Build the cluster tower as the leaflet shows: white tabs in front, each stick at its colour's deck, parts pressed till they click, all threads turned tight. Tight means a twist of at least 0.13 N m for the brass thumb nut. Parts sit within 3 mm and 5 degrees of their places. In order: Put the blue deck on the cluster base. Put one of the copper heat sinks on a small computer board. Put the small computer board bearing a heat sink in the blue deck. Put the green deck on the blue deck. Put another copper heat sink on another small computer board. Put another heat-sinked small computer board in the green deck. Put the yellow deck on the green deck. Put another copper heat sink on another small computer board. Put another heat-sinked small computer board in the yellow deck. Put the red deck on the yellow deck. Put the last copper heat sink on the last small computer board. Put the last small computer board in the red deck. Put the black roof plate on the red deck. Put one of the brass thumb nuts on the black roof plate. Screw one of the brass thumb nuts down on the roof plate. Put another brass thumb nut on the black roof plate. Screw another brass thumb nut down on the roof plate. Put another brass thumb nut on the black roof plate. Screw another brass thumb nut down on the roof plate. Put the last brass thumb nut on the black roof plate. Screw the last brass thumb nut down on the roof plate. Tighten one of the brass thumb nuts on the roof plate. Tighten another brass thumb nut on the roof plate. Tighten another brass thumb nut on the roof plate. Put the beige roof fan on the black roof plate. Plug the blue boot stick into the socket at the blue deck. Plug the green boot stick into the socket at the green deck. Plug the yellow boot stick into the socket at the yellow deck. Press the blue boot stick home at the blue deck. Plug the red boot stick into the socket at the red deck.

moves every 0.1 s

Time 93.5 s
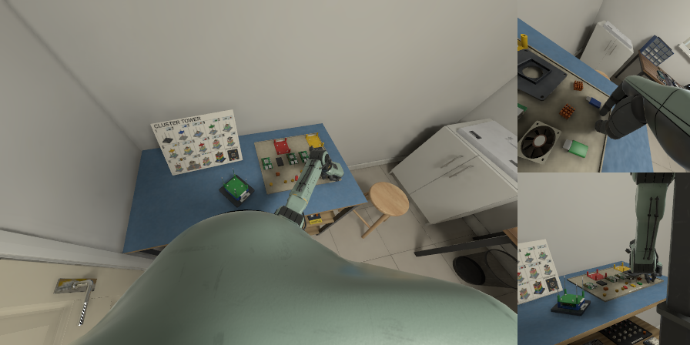C558 R596715374500600501599500512002t520542649i521573650m508553590r487548580e524653291

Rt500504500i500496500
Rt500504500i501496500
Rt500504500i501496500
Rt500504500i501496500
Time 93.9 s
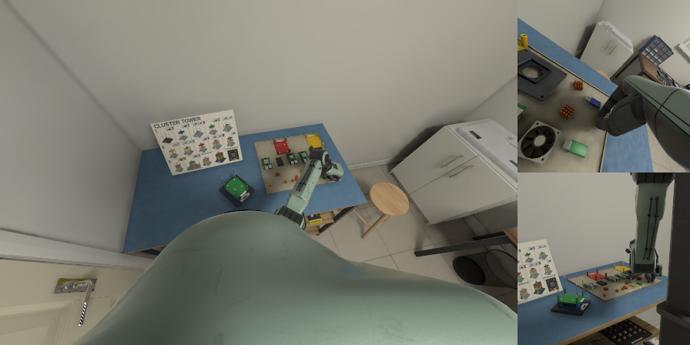C558 R596715374500600501599500512000t520547649i522568650m508553590r487548580e524653291

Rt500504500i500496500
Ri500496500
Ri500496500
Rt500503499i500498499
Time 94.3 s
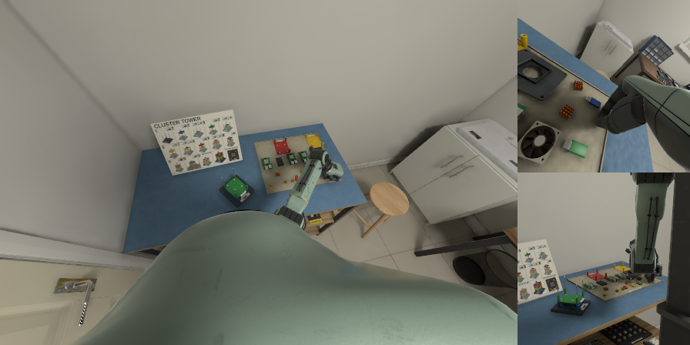C558 R596715374500600501599500512000t520549649i522565651m508553590r487548580e524653291

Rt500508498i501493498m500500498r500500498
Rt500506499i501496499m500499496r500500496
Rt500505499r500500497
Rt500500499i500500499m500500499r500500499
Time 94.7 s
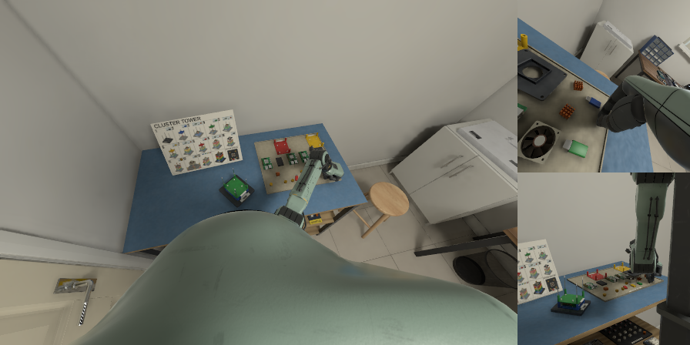C558 R596715374500600501599500512000t519550649i522565651m508552586r487548576e524653291

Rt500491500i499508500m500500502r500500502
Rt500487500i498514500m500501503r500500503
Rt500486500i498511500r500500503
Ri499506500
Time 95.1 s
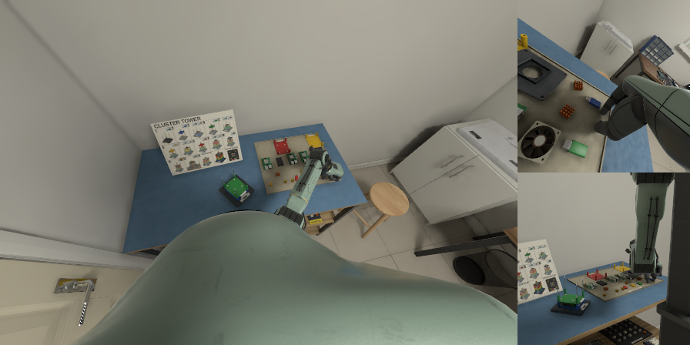C558 R596715374500600501599500512009t519537649i520577650m508553589r487548579e524653291

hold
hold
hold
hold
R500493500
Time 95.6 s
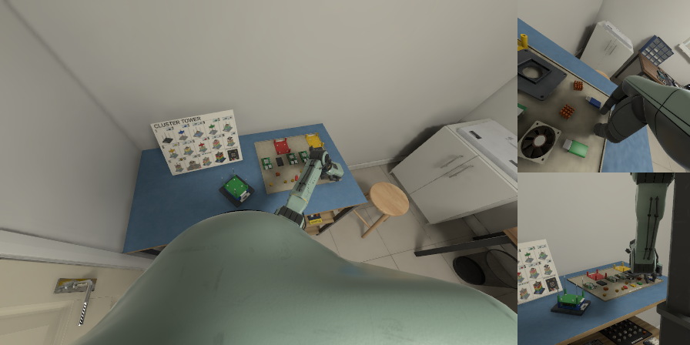C558 R596715374500600501599500512012t519534649i520578650m508553589r487548580e524653291

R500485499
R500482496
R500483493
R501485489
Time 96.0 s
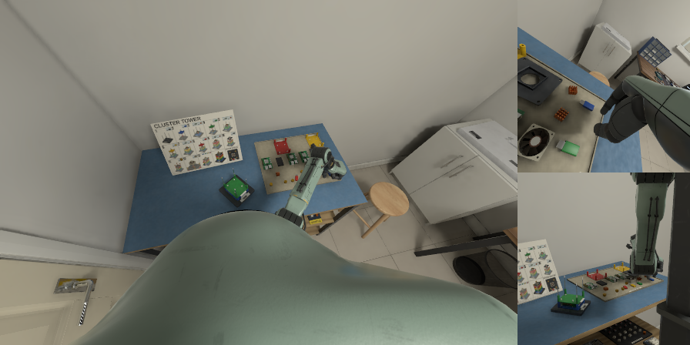C558 R597707372501600501599499512012t519534649i520578650m508553589r487548580e523654290

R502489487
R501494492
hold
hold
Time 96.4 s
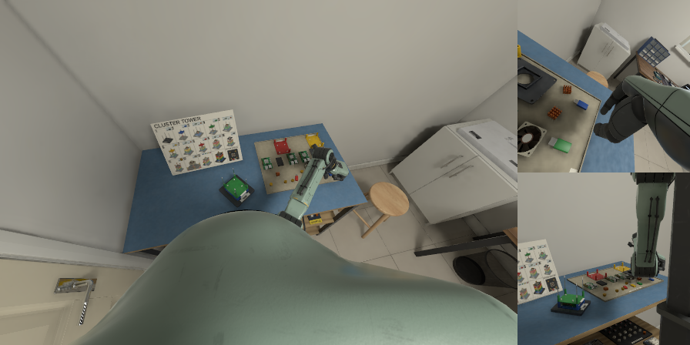C558 R597705369500600501599499512012t519534649i520578650m508553589r487548580e523655287

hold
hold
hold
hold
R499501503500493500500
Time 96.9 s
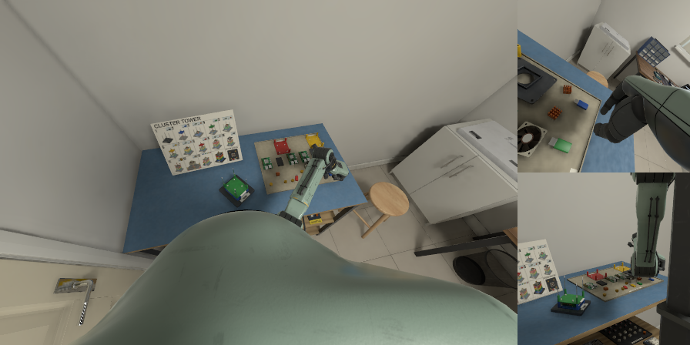C558 R597705369500600501599500512012t519534649i520578650m508553589r487548580e523655287

R497501507500485500500
R497501509500482500500
R497501509500482500500
R496501509500482500500
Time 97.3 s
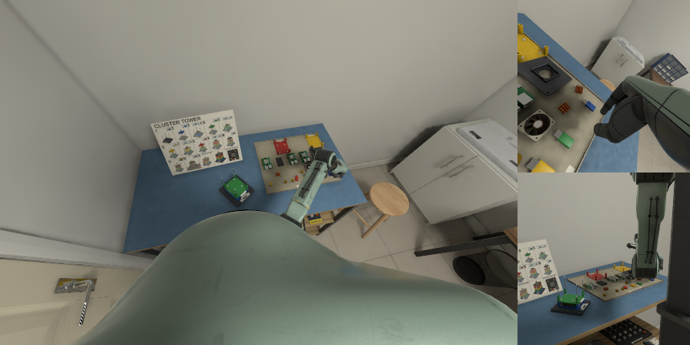C558 R596705373500600500593500536012t519534649i520578650m508553589r487548580e523656285

R496501509500482500500
R497500509500482500500
R497501509501482500500
R497501509501482500500
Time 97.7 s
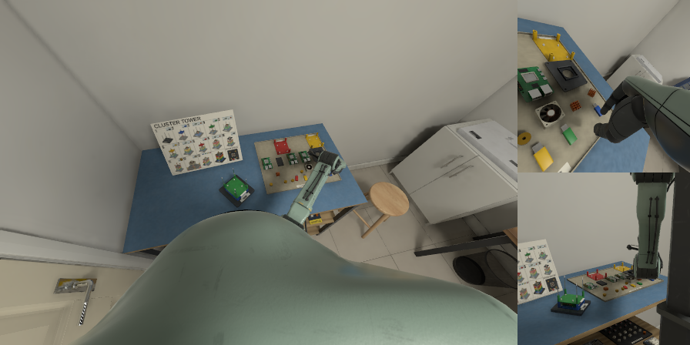C558 R594706377500600500580500560012t519534649i520578650m508553589r487548580e524656284

R497501508500482501500
R497501509500482501500
R496501509501482500500
R496501509501482500500
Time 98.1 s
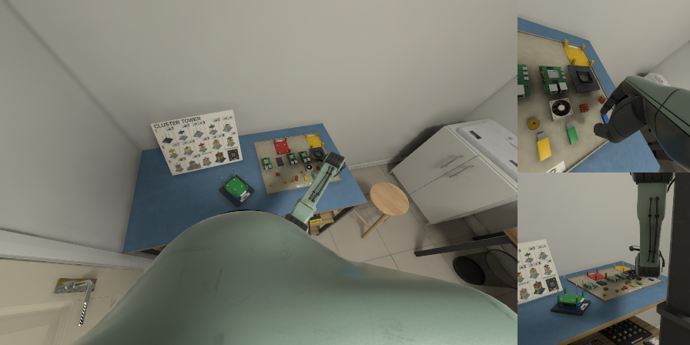C558 R592706381500600500560500580012t519534649i520578650m508553589r487548580e527655285

R497501509500482500500
R497501509500482500500
R496501508500482501500
R496501509500482501500
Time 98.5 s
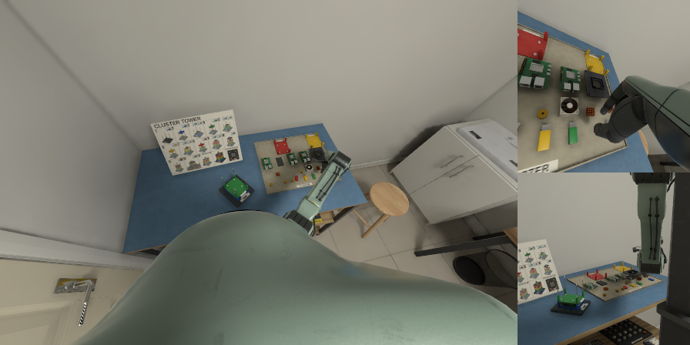C558 R591707385500600499536501593012t519534649i520578650m508553589r487548580e531652288

R497501509501482501500
R497501509501482500500
R497501509500482500500
R497502508500483500500
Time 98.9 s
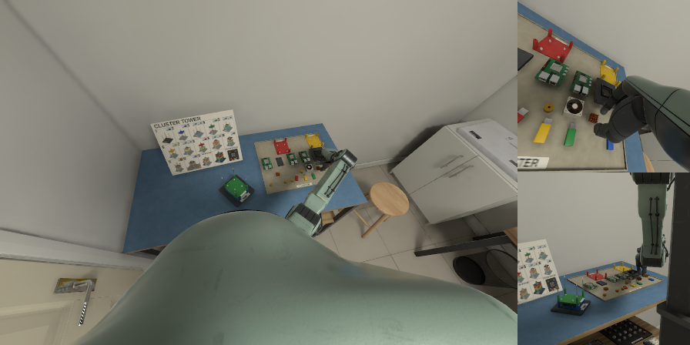C558 R589708389500600500508500600012t519534649i520578650m508553589r487548580e537647292

R497504507500484501500
R498508505500490501500
R499511502500496500500
R499514500
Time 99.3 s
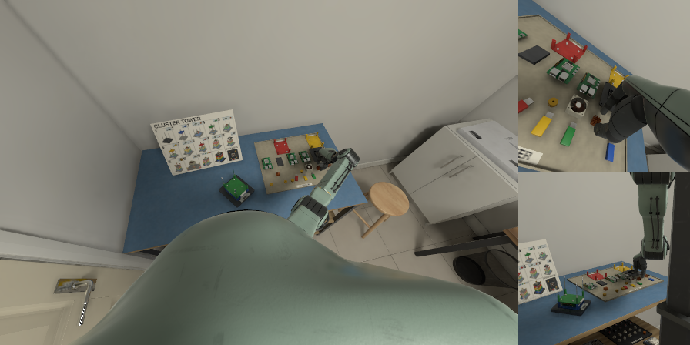C558 R589711391500600499492501600012t519534649i520578650m508553589r487548580e541642296

R499513500
R500508500
hold
hold
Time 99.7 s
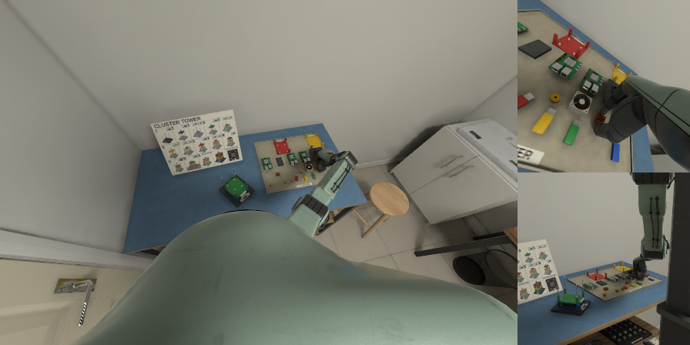C558 R589715391500600499492501600012t519534649i520578650m508553589r487548580e541641297

Rt500502500i500497500
Rt500506500i501494500
Ri501494500
Rt500505500i501494500
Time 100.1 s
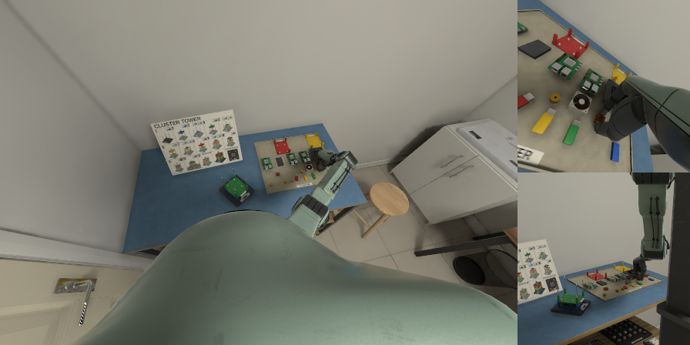C558 R589715391500600500492500600007t519538649i521574651m508553589r487548580e542642297

Rt500503499i500495499
Rt501509497i501490496m500500497r500500497
Rt501515495i502485494m500500496r500500496
Rt502516495
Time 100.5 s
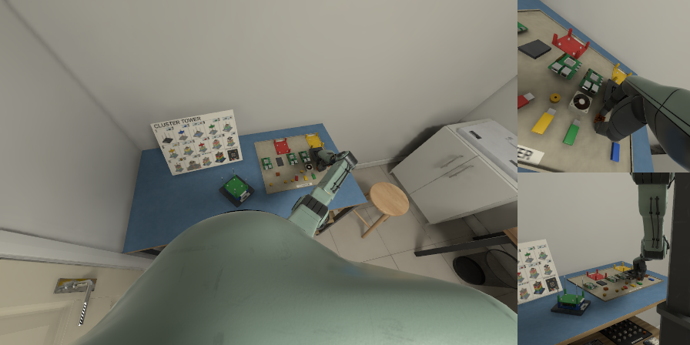C558 R589715391500600499492501600005t519538648i521572650m508553586r487548577e541642297

Rm500500496r500500497
Ri502485495m500500496r500500497
Rm500500496r500500497
Rm500500496r500501497
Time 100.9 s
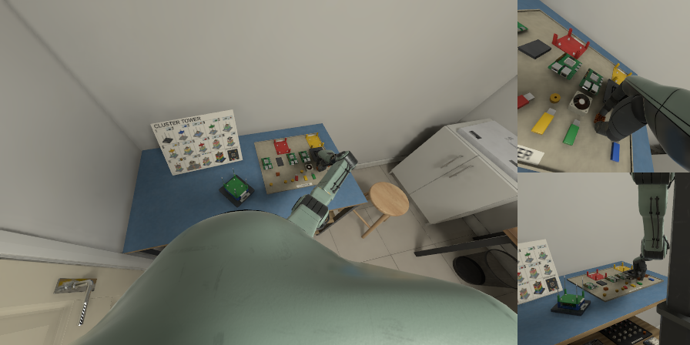C558 R589715391500600499492501600005t519539648i521572650m508553582r487549573e541642297

Rm500500496r500501497
R500498500t502518494i503482494r500501497
R499487500t504528490i505473489m500501497r500501497
R497475501t504529489i505471488
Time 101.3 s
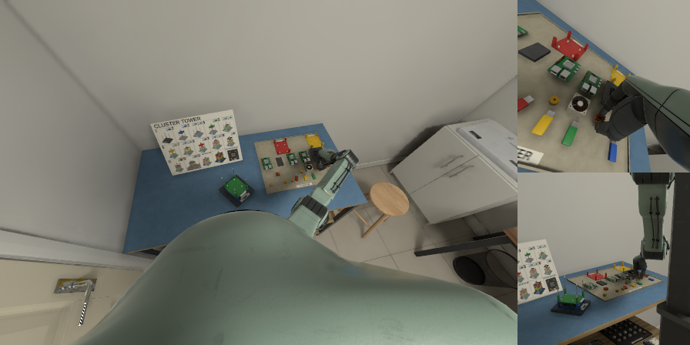C558 R588711391500600500492500600005t519539648i522572650m508554577r487550569e541642296

R487468506500498500500r500501498
R475468512500497500500t504529489m500500499r500502499
R465474519499497500500
R458485523499496501500
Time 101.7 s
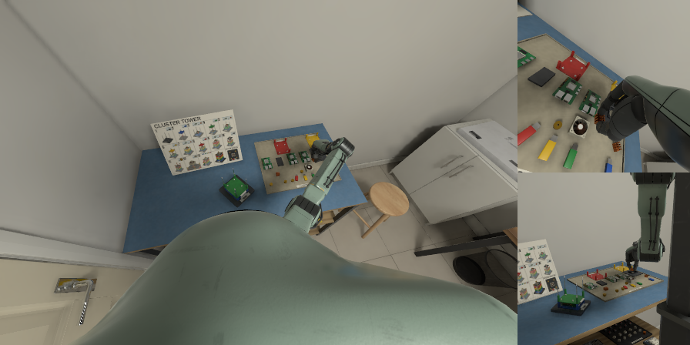C558 R576699398500600499488501599003t516540648i526571650m508554576r487552568e536644298

R455498524500496501500t509528489i500471487
R456508523500496500500
R457514523500496500500
R460516521500496501500t510528489i502471487
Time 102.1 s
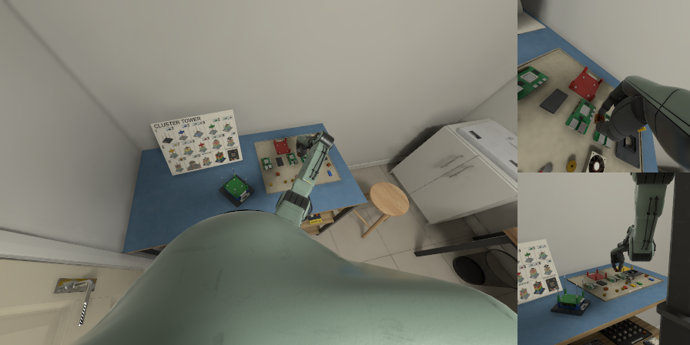C558 R557702408500600499482501598004t518540648i524572650m508554576r487552568e529644302

R471518515
R483517509501499500500
R493510504i505472488
hold
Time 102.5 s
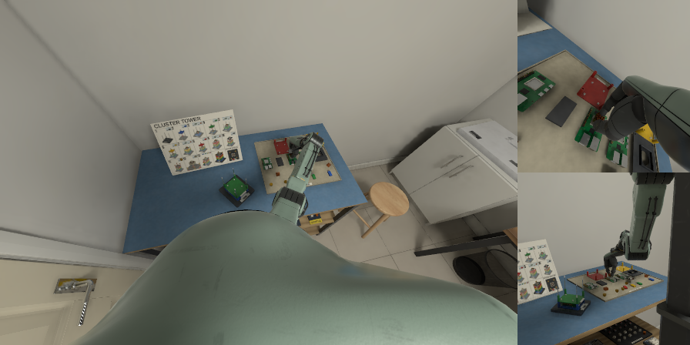C558 R551708411500600499480501598005t524539648i524572650m508554576r487552568e525643305

Rt502529488
hold
Rt503529489i501471487
hold
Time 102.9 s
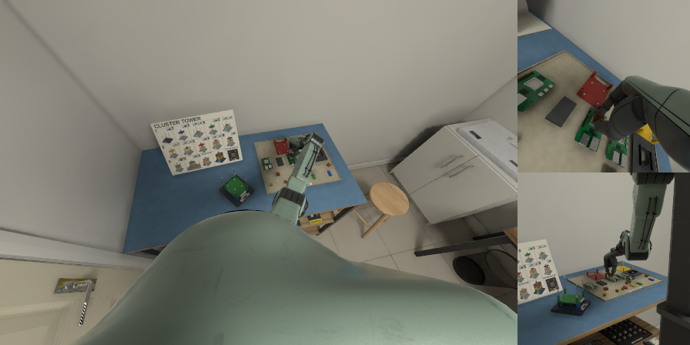C558 R551708411500600499480501598004t521540648i524572650m508554576r487552568e526643305

hold
hold
hold
R500503500502504498500
